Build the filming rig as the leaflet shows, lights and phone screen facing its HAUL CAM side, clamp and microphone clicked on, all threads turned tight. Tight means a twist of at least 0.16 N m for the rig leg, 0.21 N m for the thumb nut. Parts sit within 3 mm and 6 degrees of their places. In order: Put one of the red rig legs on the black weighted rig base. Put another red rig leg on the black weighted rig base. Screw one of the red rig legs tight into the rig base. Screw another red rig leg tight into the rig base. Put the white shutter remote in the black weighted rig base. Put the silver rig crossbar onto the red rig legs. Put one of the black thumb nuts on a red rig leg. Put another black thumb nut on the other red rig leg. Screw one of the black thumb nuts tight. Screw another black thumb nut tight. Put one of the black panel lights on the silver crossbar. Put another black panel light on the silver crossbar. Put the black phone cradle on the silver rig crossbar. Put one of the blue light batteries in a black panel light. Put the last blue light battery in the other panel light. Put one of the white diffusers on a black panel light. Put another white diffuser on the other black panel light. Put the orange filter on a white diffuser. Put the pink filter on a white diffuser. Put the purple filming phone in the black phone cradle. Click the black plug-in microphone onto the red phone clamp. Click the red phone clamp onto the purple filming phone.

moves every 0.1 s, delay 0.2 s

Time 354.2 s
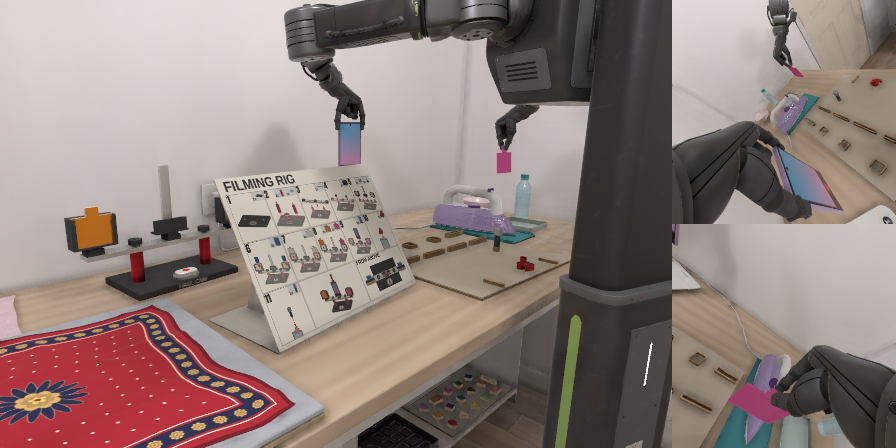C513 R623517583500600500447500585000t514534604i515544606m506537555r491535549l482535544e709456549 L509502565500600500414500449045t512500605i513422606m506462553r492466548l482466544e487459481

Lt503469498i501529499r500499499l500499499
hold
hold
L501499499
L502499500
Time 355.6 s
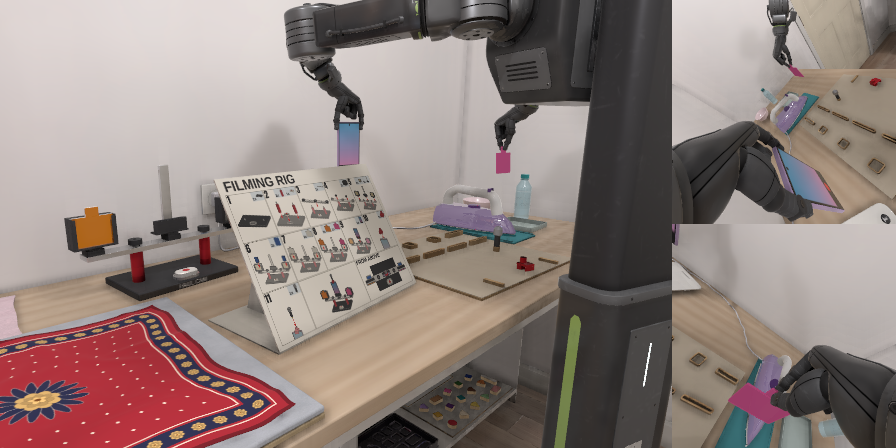C513 R620517583499600500446499584000t514534604i515544606m506537555r491535549l482535544e703456550 L506502564499600500415499448045t514500605i512422606m506462553r492465547l482465543e483459478

B504552533
B504559537
B504563541
B504566542
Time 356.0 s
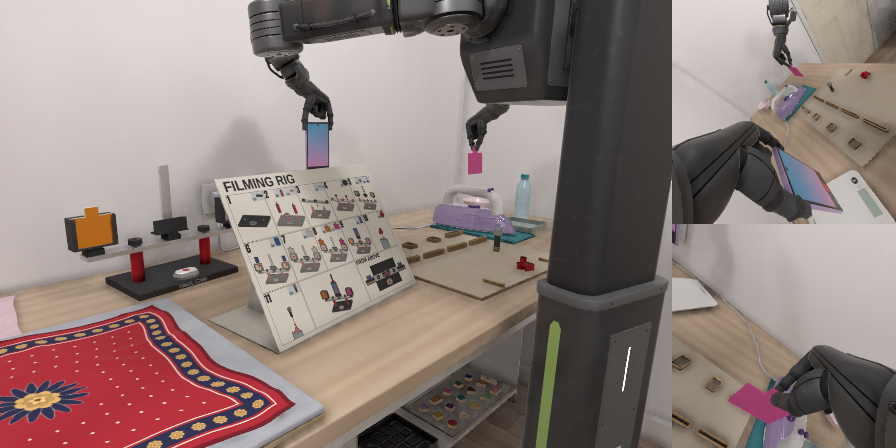C513 R591517576500600500439500579000t514534604i515544606m506537555r491535549l482535544e675456550 L478503547500600500419500441045t512500605i512422606m506462553r492464547l482465543e462459458

B504566542
B504564541
B504559539
B504553534
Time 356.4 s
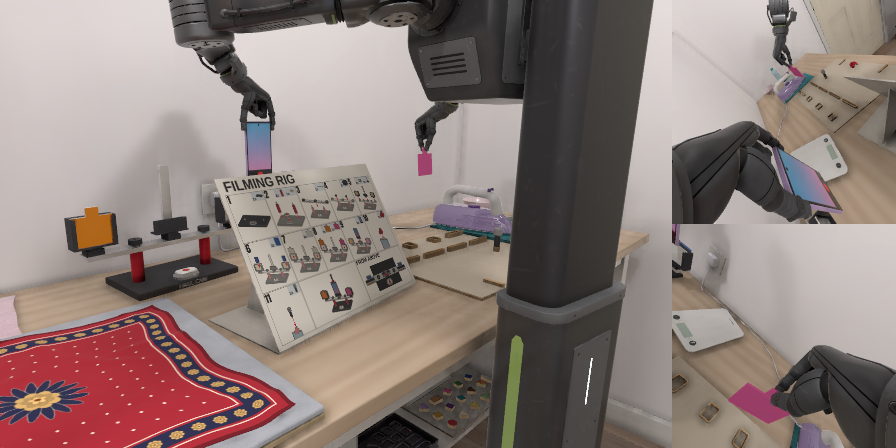C513 R551517563500600500430500572000t514534604i515544606m506537555r491535549l482535544e638456547 L444503520500600500427500432045t512500605i512422606m506462553r492464547l482465543e438459430

B503545529
B503536523
B502525516
B501513508
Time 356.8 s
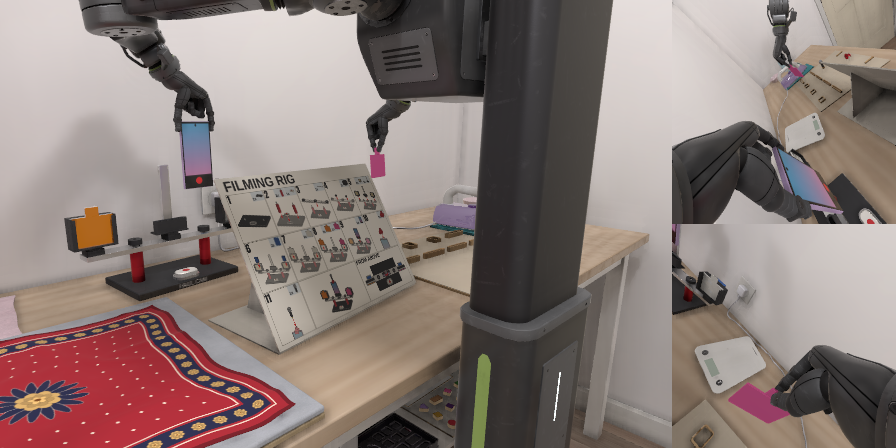C513 R521516548500600501424500565000t514534604i515544606m506537555r491535549l482535544e612456542 L418503496500600500434500425045t512500605i512422606m506462553r492464547l482465543e423459408

hold
hold
hold
hold
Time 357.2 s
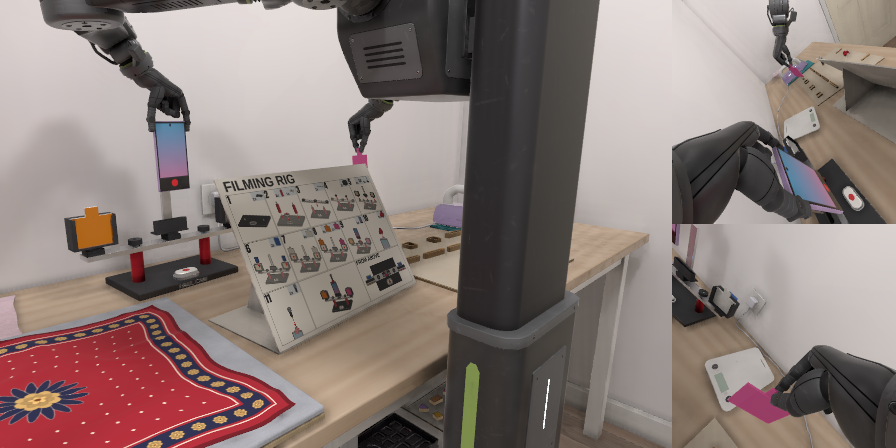C513 R515517545500600500422500563000t514534604i515544606m506537555r491535549l482535544e608456540 L413503490500600500436500424045t512500605i512422606m506462553r492464547l482465543e420459404

hold
hold
hold
hold
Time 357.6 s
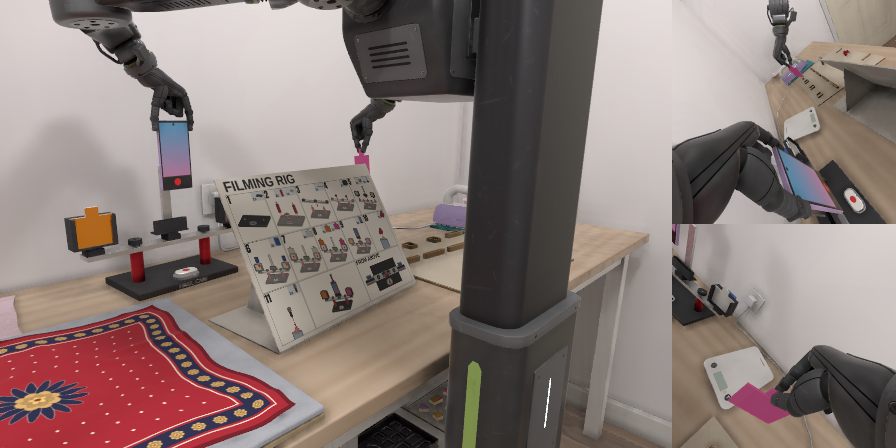C513 R515517545500600500422500563000t514534604i515544606m506537555r491535549l482535544e608456541 L413503491500600500435500424045t512500605i512422606m506462553r492464547l482465543e420459404

R500500499 L501500501
R488500497500501501500 L493511509
R472500494 L484524518
R455501491500502502500 L478532524500499500500
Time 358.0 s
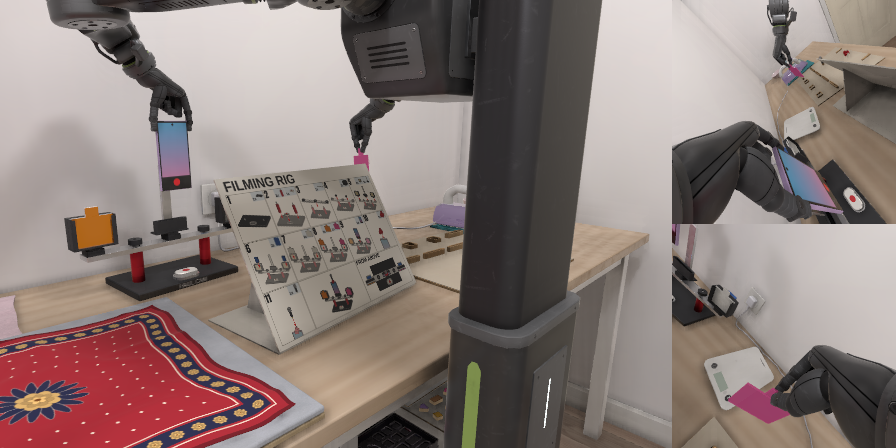C513 R515517545500600500422500563000t514534604i515544606m506537555r491535549l482535544e607456541 L413503491500600500435500424045t512500605i512422606m506462553r492464547l482465543e420459405

R443502489500503503500 L478533525
R437502488500504503500 L485523517500499501500
R435501486500504504500e430506511 L493511508
R434501485500504504500
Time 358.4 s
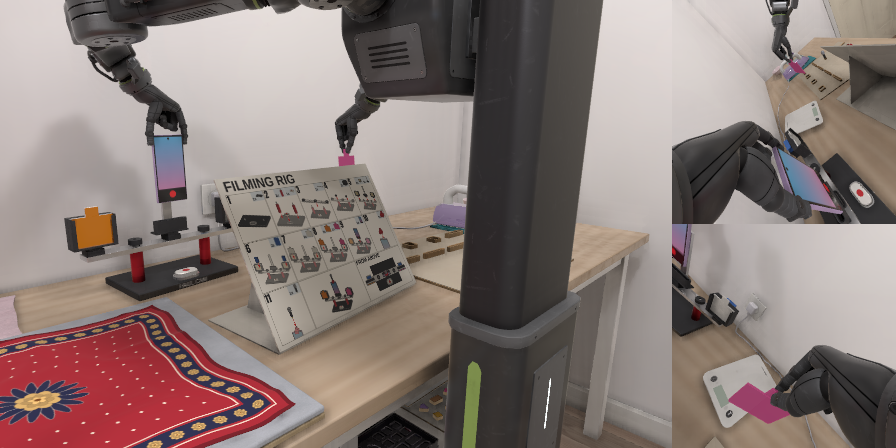C513 R501517543498600500424498565000t514534604i515544606m506537555r491535549l482535544e589458547 L407513498501600500436500423045t512500605i512422606m506462553r492464547l482465543e423464418

R434500485501504504500
R433501485501504504500
R433501487500504504500
R433502487500504504500e435509485
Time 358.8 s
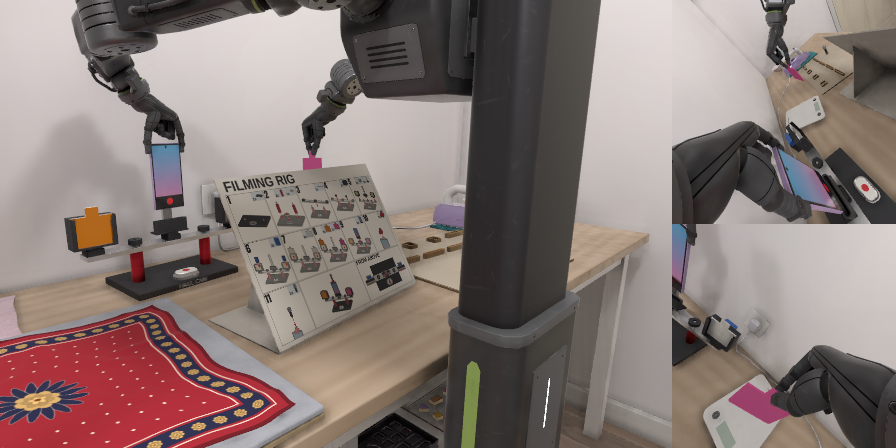C513 R479518539494600500427496568000t514534604i515544606m506537555r491535549l482535544e566460548 L405515500500600500436500423045t512500605i512422606m506462553r492464547l482465543e423465418

R434502487500504504500e437506481
R436501487500503504500
R439501487500503504500
R447500489500503504500
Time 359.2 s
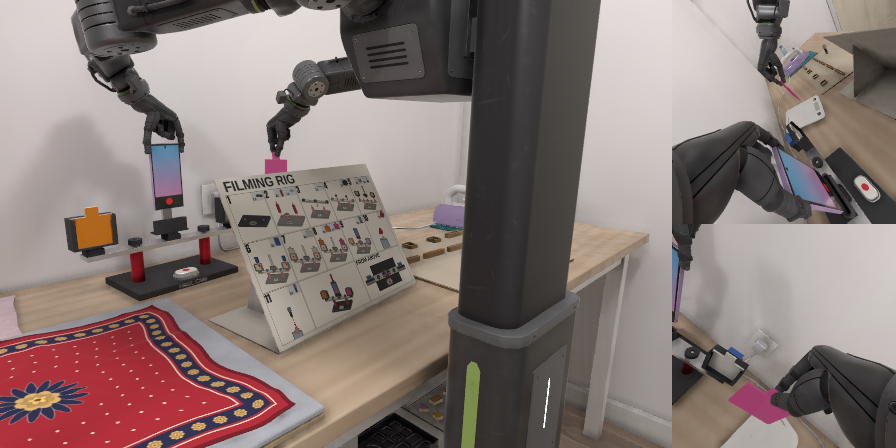C513 R456519535491600500431494572000t514534604i515544606m506537555r491535549l482535544e545463542 L405515500500600500436500423045t512500605i512422606m506462553r492464547l482465543e423465418

R457501491
R473500495
R488500498501501502500
hold
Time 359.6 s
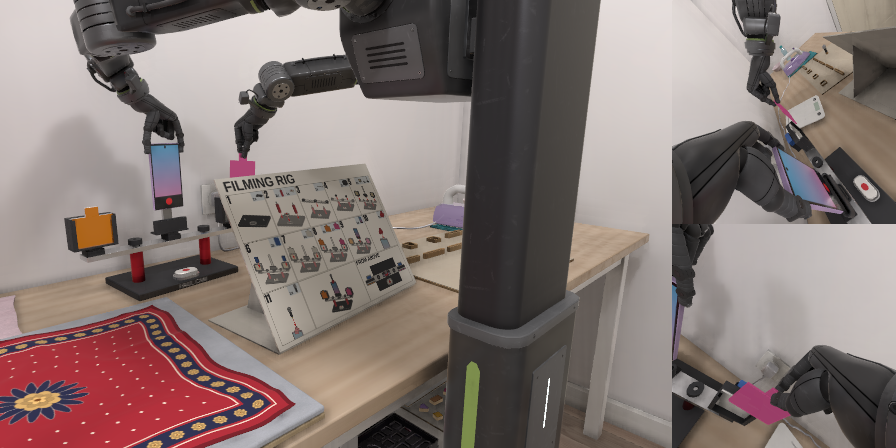C513 R438520531488599500433492574000t514534605i515544606m506537555r491535549l482535544e531465535 L405515500500600500436500423045t512500605i512422606m506462553r492464547l482465543e423465418

hold
R502499500
hold
hold
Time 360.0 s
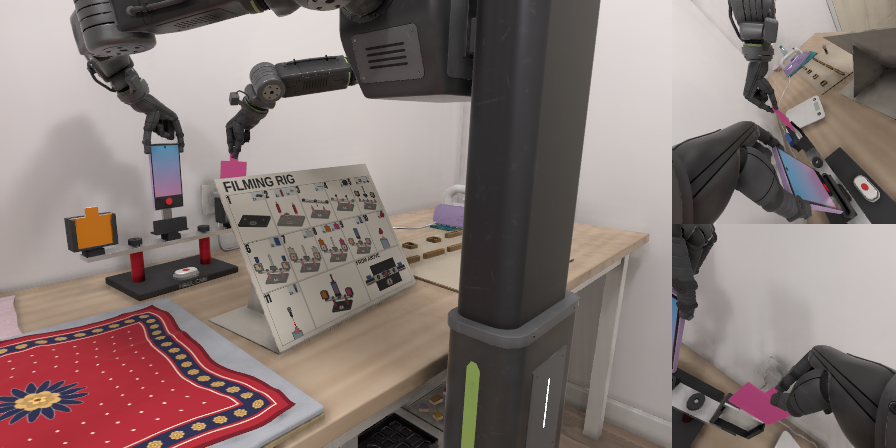C513 R436520531487599500433491574000t514534605i515544606m506537555r491535549l482535544e531465534 L405515500500600500436500423045t512500605i512422606m506462553r492464547l482465543e423465418

hold
R503499501
hold
hold
hold
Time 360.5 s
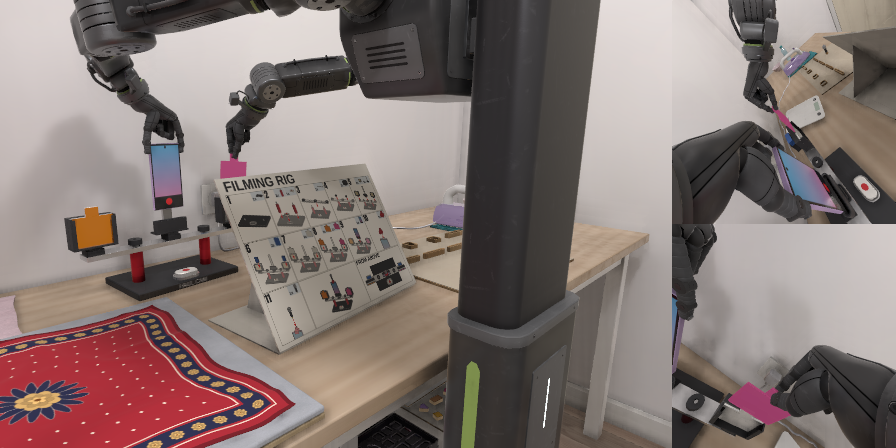C513 R436520531487599501433491574000t514534605i515544606m506537555r491535549l482535544e531465534 L405515500500600500436500423045t512500605i512422606m506462553r492464547l482465543e423465418

hold
R501506499500498500500
R501513498500496501500
R501517498500495501500
R501515499e500506498
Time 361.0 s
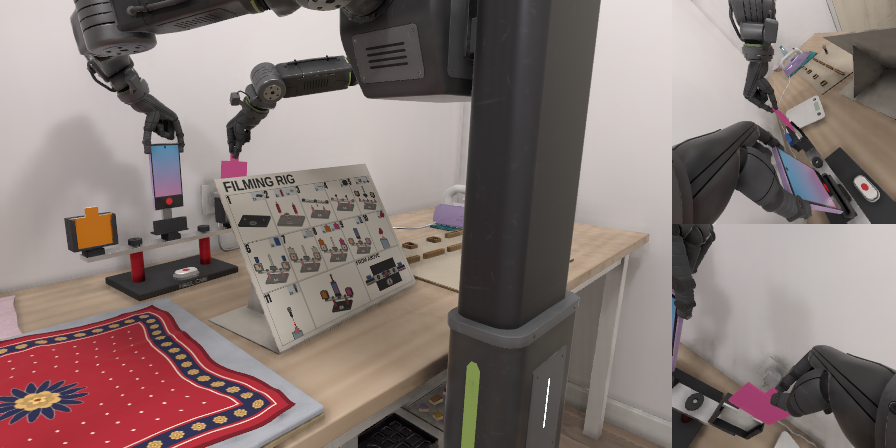C513 R436521531487599500433491573000t514534605i515544606m506537555r491535549l482535544e531466534 L405515500500600500436500423045t512500605i512422606m506462553r492464547l482465543e423465418

R502512500
R502509500
R503506501 L502499499
R503503501
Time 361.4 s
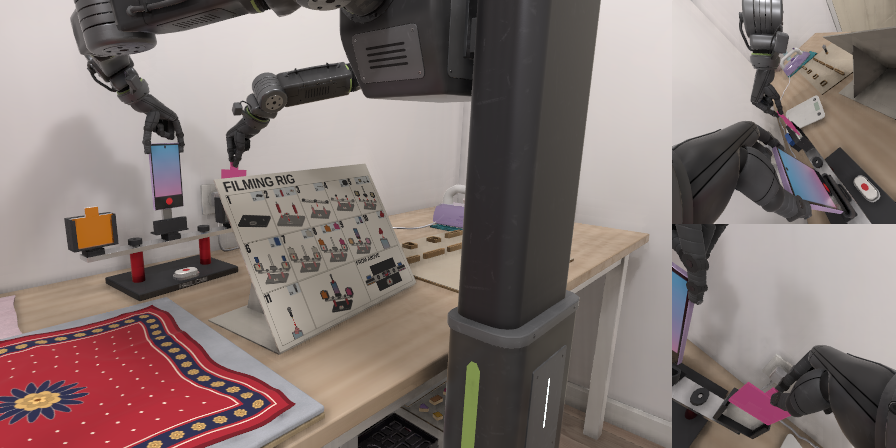C513 R436526531486599500430490571000t514534605i515544606m506537555r491535549l482535544e531468534 L405515500500600500436500423045t512500605i512422606m506462553r492464547l482465543e423464418

R502502500502500498500
R500503497505500496500
R498504495506500495500
R497505494506500495500
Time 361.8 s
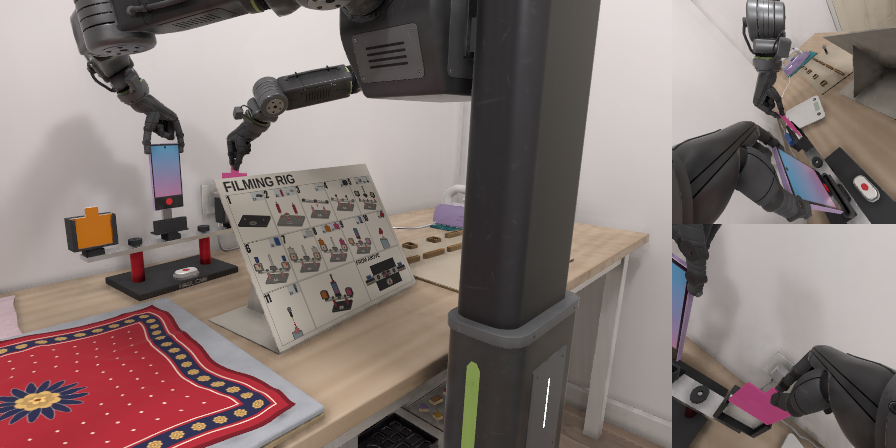C513 R436527531487599501430490571000t514534605i515544606m506537555r491535549l482535544e530469533 L405515500500600500436500423045t512500605i512422606m506462553r492464547l482465543e423465418

R498505495505500497500
R500506497
hold
hold
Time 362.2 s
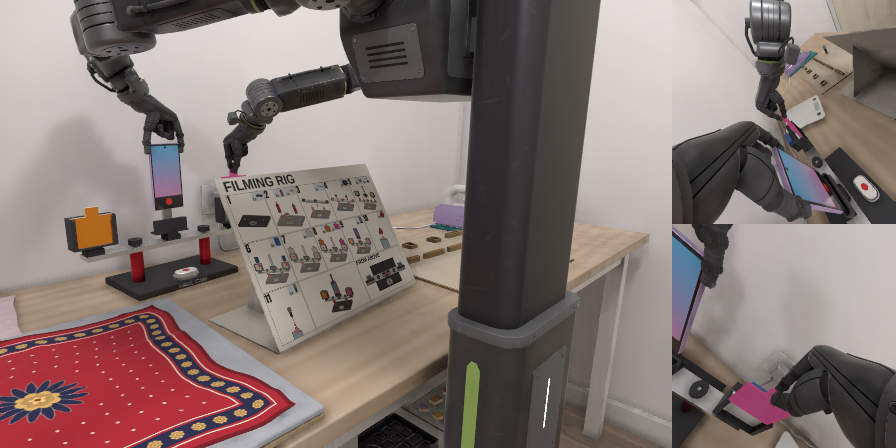C513 R435529530492599507429489570000t514534605i515544606m506537555r491535549l482535544e527469530 L405515499500600500436500423045t512500605i512422606m506462553r492464547l482465543e423465418

hold
hold
hold
R502510499 L502506498
